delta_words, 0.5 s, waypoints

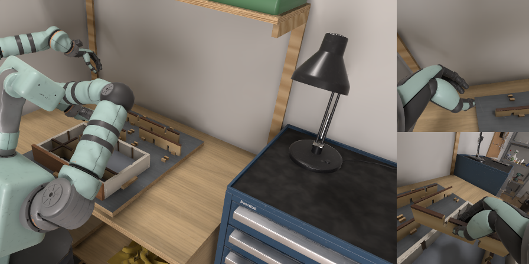R -286 689 1105, 18 87 47, 94 -1 -35, 3, tips 13 31 105, 18 46 106, 4 47 105. L -367 604 1416, 53 84 -12, -23 0 -97, 22, tips 13 -22 105, 18 -57 105, 3 -57 105. Base. Camera 839, 4 52 85, 100 -8 0

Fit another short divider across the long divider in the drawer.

R left 3 down 13 near 50 tipnear 1 cw 15 close 3t502515494i499489496m500495497 L right 0 open 1t500500500m500500500 B500499500
